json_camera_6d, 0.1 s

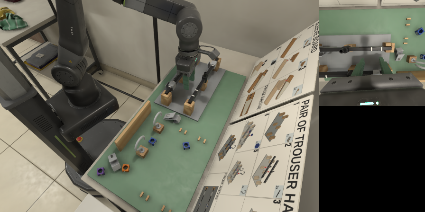R 114 -92 725, 12 66 74, -45 70 -55, 44. Base. Camera 630, -5 -62 -78
{"arm": {"position": [0.114, -0.092, 0.725], "rotation": [0.883, 0.267, -0.385, -0.453, 0.700, -0.553], "gripper": 0.044}, "base": [0.000, 0.000, 0.000]}

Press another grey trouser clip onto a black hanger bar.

{"arm": {"position": [0.084, -0.048, 0.692], "rotation": [0.894, 0.399, -0.205, -0.441, 0.702, -0.558], "gripper": 0.044}, "base": [0.000, 0.000, 0.000]}
